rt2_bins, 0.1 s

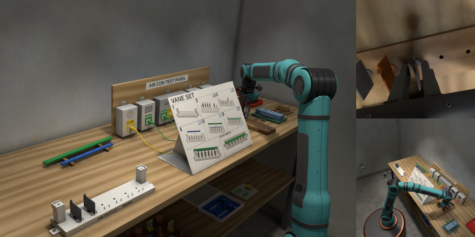R 660 -367 53, -1 0 -100, -100 -6 1, 20. Base. Camera -306 1039 649, 67 -65 -36, -67 -74 6

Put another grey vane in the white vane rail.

0 128 128 128 128 128 128 209 128 128 128
